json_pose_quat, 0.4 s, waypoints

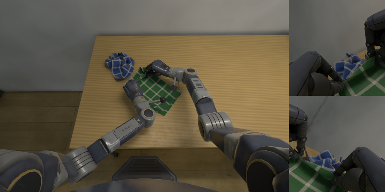R 612 -12 844, 23 66 -71, 38 62 69, 0, tips 11 44 125, 17 55 127, 6 45 63, -10 43 56, -22 42 51. L 536 61 845, 68 23 -70, -61 -36 -71, 0, tips 15 -39 125, 16 -53 126, 6 -45 63, -10 -43 56, -22 -42 51. Base. Head 0 60. Camera 100 -1 1479, 50 0 -87, 0 -100 0
{"right": {"position": [0.612, -0.012, 0.844], "rotation": [0.034, 0.224, 0.898, 0.377], "gripper": 0.000, "thumb": [0.011, 0.044, 0.125], "index": [0.017, 0.055, 0.127], "middle": [0.006, 0.045, 0.063], "ring": [-0.010, 0.043, 0.056], "little": [-0.022, 0.042, 0.051]}, "left": {"position": [0.536, 0.061, 0.845], "rotation": [0.299, -0.785, 0.481, -0.251], "gripper": 0.000, "thumb": [0.015, -0.039, 0.125], "index": [0.016, -0.053, 0.126], "middle": [0.006, -0.045, 0.063], "ring": [-0.010, -0.043, 0.056], "little": [-0.022, -0.042, 0.051]}, "base": [0.000, 0.000, 0.000], "head": [0.000, 1.050]}

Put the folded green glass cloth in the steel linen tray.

{"right": {"position": [0.613, -0.012, 0.844], "rotation": [0.028, 0.228, 0.903, 0.364], "gripper": 0.029, "thumb": [0.016, 0.016, 0.124], "index": [0.015, 0.077, 0.125], "middle": [0.006, 0.044, 0.070], "ring": [-0.010, 0.041, 0.062], "little": [-0.021, 0.039, 0.059]}, "left": {"position": [0.537, 0.062, 0.845], "rotation": [0.286, -0.791, 0.482, -0.246], "gripper": 0.029, "thumb": [0.015, -0.016, 0.124], "index": [0.015, -0.077, 0.125], "middle": [0.006, -0.044, 0.071], "ring": [-0.010, -0.041, 0.063], "little": [-0.022, -0.040, 0.056]}, "head": [-0.001, 1.051]}
